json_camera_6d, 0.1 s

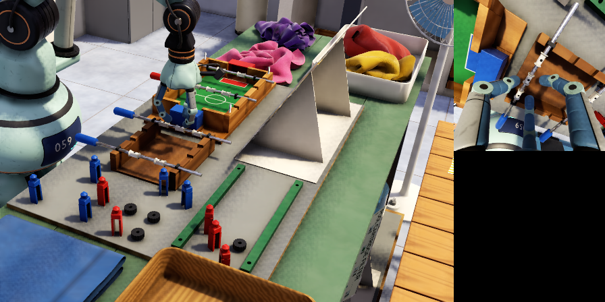R -112 -82 1342, -6 85 52, -42 45 -79, 38, tips 0 -27 146, 23 14 147, -23 14 147. Base. Camera 726, 6 -85 -52
{"arm": {"position": [-0.112, -0.082, 1.342], "rotation": [0.905, 0.268, -0.331, -0.422, 0.453, -0.785], "gripper": 0.038, "thumb": [0.000, -0.027, 0.146], "index": [0.023, 0.014, 0.147], "middle": [-0.023, 0.014, 0.147]}, "base": [0.000, 0.000, 0.000]}

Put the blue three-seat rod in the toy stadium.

{"arm": {"position": [-0.112, -0.081, 1.343], "rotation": [0.907, 0.265, -0.328, -0.417, 0.452, -0.789], "gripper": 0.038, "thumb": [0.000, -0.027, 0.146], "index": [0.024, 0.014, 0.147], "middle": [-0.023, 0.014, 0.147]}, "base": [0.000, 0.000, 0.000]}
